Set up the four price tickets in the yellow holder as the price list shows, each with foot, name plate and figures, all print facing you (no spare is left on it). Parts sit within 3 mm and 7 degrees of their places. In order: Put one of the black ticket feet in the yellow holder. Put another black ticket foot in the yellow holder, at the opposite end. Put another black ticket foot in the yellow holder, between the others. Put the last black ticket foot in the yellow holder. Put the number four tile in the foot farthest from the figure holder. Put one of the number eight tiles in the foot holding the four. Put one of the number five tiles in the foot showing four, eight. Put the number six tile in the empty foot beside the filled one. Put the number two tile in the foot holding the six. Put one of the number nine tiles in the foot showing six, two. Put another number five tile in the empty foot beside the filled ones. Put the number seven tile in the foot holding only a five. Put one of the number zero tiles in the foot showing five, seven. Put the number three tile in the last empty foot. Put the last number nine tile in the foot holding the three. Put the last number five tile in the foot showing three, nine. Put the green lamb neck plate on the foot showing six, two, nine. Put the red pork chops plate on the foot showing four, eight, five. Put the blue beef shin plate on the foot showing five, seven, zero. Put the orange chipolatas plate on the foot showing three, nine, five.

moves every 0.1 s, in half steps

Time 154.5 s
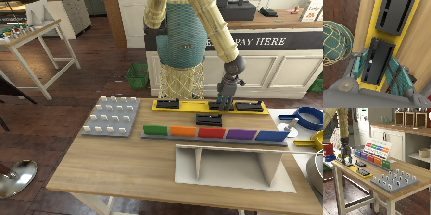C543 R575639405500600499490500401055e508492449

hold
R500498500
hold
hold
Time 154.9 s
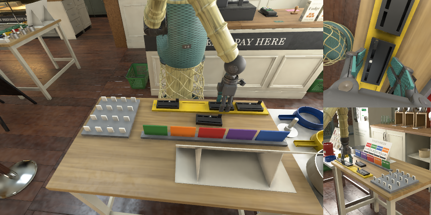C543 R575639405500600500490500401068e508492449

hold
hold
hold
R499502498
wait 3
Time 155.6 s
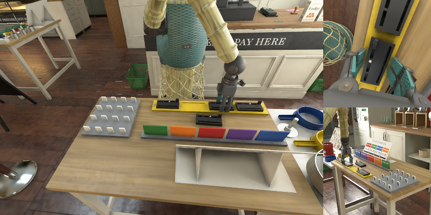C543 R575639405500600500490500401069e508492449

R498486501
R496474497500500500505
R481460481e462486502
R464454462500504500500
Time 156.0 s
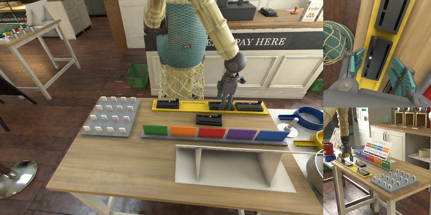C543 R573634403500600499490499401073e505490450

R448458444502506499500
R440468437502506499500
R438482433500506500500e444512484
R441494436500506500500e454516481
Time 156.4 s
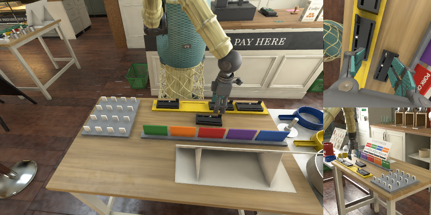C543 R561627390501600500485500401073e492490448

R453506450501504502500e470518482
R466516466e483518484
R484520482498502501500e496514488
R495516494e503508494
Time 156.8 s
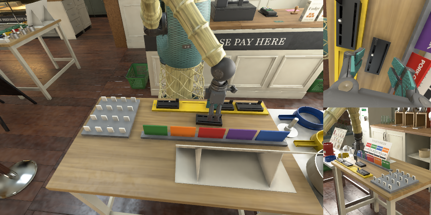C543 R553630382501600501483501401073e487494444

R501510502
hold
hold
hold
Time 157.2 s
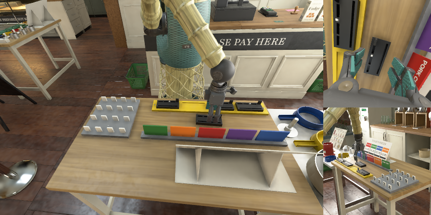C543 R553631382501600500483500402074e488494444

R501508502500498500500
R504520503
R504532503
R501536502
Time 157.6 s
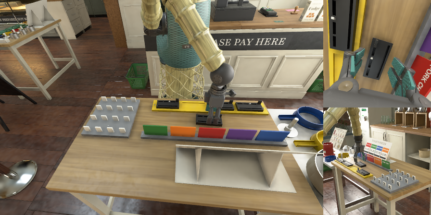C543 R554636382501600500483500401073e489496442

R500532500
R501526502e503516489
R501518502
R500510500
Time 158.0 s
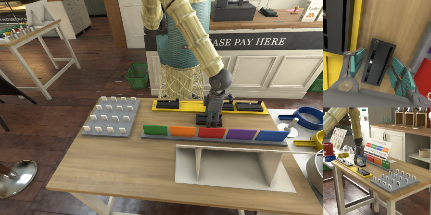C543 R554641382501600500483500401074e491500440

hold
hold
R500500500500500500471
hold
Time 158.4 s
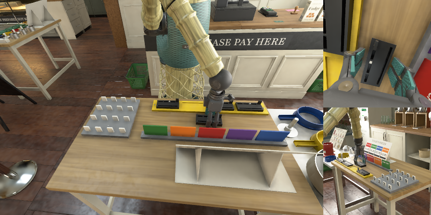C543 R554642382501600500483500401067e491500440

hold
hold
hold
hold
R500486500
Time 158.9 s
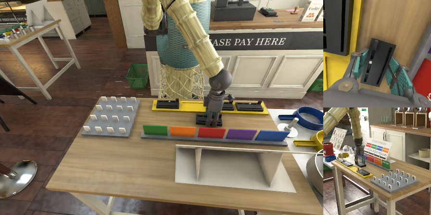C543 R554641382501600500483500401055e491500440

R498470505
R484456526498498501500
R468452551498496501500e472446542
R453456570496496502500e465438550
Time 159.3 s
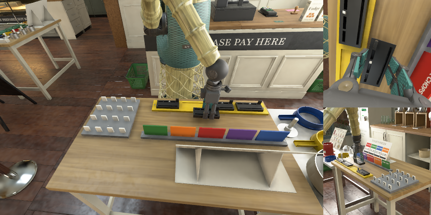C543 R549633390500600498485498401055e488492446

R447468580497496504500e469440553
R446484582499496503500
R451500575499494503500
R465518554
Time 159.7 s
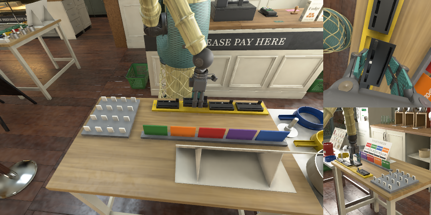C543 R538631406499600496489496401055e483480457

R480532531
R490532512501500502500e535502498
R497522504e537500501
R501508502
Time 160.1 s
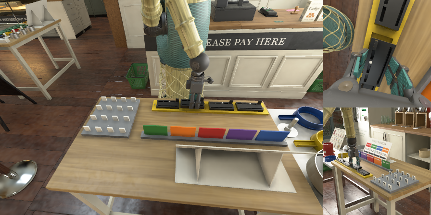C543 R537637409498600496489496401055e488480457

R501504502
hold
hold
hold
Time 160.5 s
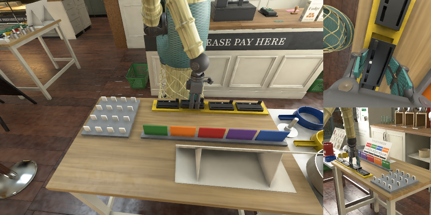C543 R537637409498600496489496401055e489480457

hold
hold
R502500499
R506502499
R509504500498500501500
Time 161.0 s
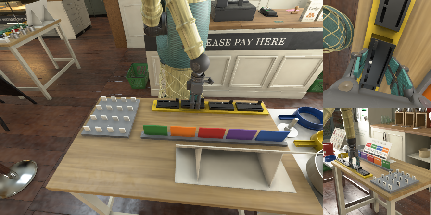C543 R537637408498600496489496401055e490480457

R510504502
R507506501
R504508500
R500510500
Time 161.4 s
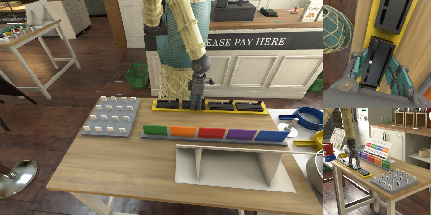C543 R539639409498600496489495401055e493481456

R500500500
hold
hold
hold
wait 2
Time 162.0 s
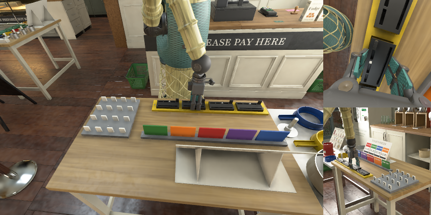C543 R539639409498600496489495401055e493481457

R507500505
R512500510
R510502506503500496500
R504504503506498495500
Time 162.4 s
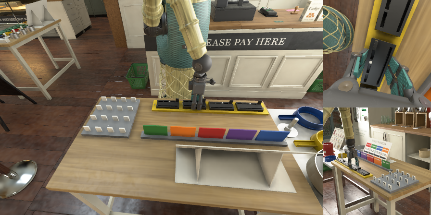C543 R540639409498600496489496401055e493481457

R500506500507498496500
R499504498505500497500
hold
hold
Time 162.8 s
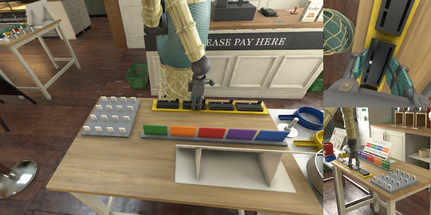C543 R539640409501600500489500401055e489483454

R497500499500500500513
hold
hold
hold
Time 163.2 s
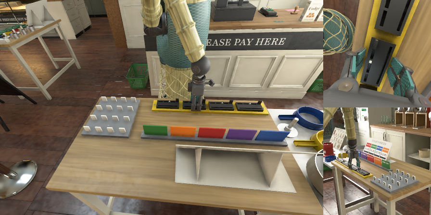C543 R539640409501600500489500401069e488483454

hold
hold
R500486500
R496472502500500500460
R480462504500500500460
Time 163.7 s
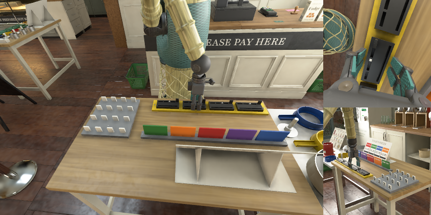C543 R539637409501600500489500401062e487482455

R457462509500500500460e445476524
R423466513e423474529
R395474519e413474537
R383476523e407476542
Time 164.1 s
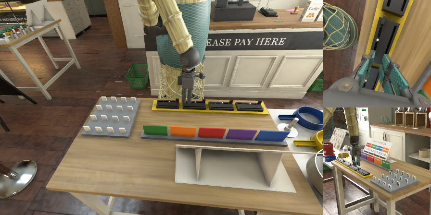C543 R523630412501600499489500401023e472476462

R380478525e403478544
R377482524e405482547
R374484523e407486551
R377484524e408490553
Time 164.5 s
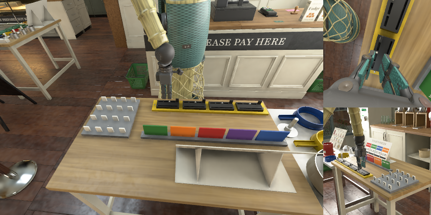C543 R497626417501600499489500401023e451472472

R377484524e408494557
R376486522e410498561
R374488523e412502564
R374488523e415504567
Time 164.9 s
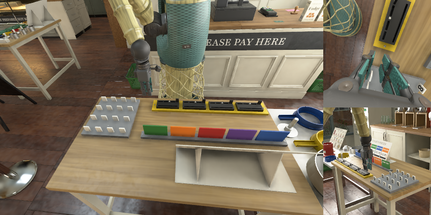C543 R470623422502600499489500401023e429472486

R374488523e419508570
R377488524e424510571
R376490522e429514571
R374492523e432518572
